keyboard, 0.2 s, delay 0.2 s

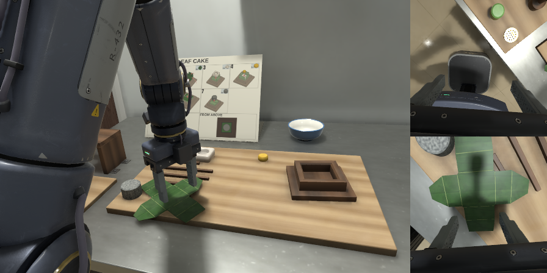R -87 335 507, 0 100 -1, 74 0 67, 67. L -436 152 388, 0 100 0, 90 0 44, 110. Base. Camera 403, -3 40 92, 100 9 0

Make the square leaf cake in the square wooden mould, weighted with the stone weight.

R> f10
